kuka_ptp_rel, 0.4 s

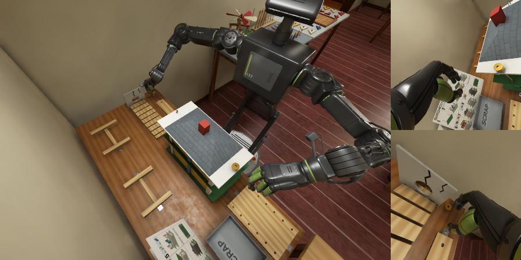R joints 48 79 -79 90 45 -76 122, 359 -600 68, 0 0 -100, -9 -100 0, 46, tips 15 16 124, 23 77 125, 6 77 125, -10 40 66, -22 38 59. L joints 88 62 -65 89 101 -63 -30, 566 288 411, 30 -5 -95, -58 78 -23, 21, tips 15 -29 124, 24 -64 126, 7 -65 125, -10 -41 66, -22 -39 60. Torso joints 458. Base. Camera 833 248 939, -43 -38 -82, -69 72 4

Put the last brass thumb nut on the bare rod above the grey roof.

R: PTP_REL {A1 2.73, A2 -0.76, A3 -4.31, A4 -8.68, A5 2.26, A6 6.60, A7 -4.10}
R: GRIP(45.7)
L: GRIP(20.8)
